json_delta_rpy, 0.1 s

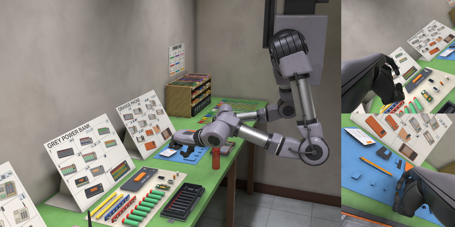R 394 -344 7, 0 0 -100, 95 -32 0, 5, tips 15 33 109, 22 61 110, 5 44 74, -11 40 66, -27 38 59. L 428 230 203, 45 -21 -87, -79 36 -50, 10, tips 16 -29 108, 22 -64 110, 5 -43 74, -11 -40 66, -27 -37 59. Base. Camera 144 1484 758, 23 -93 -30, -97 -23 -2

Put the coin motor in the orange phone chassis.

{"right": {"grip": 0.03, "thumb": {"thumb_x": 0.1, "thumb_y": 2.8, "thumb_z": 0.1}, "index": {"index_x": 0.0, "index_y": -2.0, "index_z": 0.0}}}
